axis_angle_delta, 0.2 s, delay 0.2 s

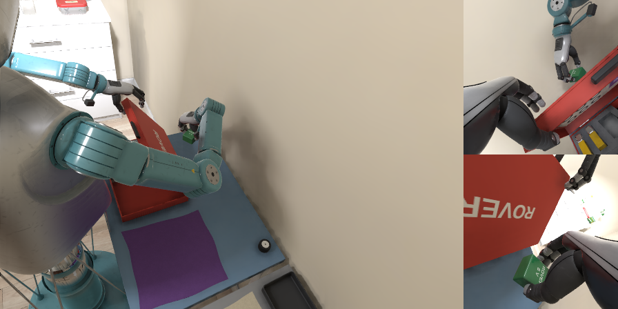R 531 -228 166, 19 -7 -98, 27 96 -2, 42, tips 15 18 124, 21 75 125, 4 77 125. L 474 -10 246, 23 -21 -95, -71 64 -31, 51, tips 15 -14 125, 21 -79 125, 4 -80 125. Base. Camera -271 -560 986, 68 13 -72, 34 -93 16

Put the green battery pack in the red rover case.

right position: -1.0 0.6 5.5; rotation: -0.16 0.34 -0.93 1.4; gripper: 2.7; thumb: 0.0 1.2 -0.2; index: 0.0 -0.7 -0.1; middle: 0.0 -0.5 -0.1
left position: 0.0 0.0 0.0; gripper: 4.9; thumb: 0.0 -0.2 0.0; index: 0.0 0.0 0.0; middle: 0.0 0.0 0.0
base: 0.0 0.0 0.0
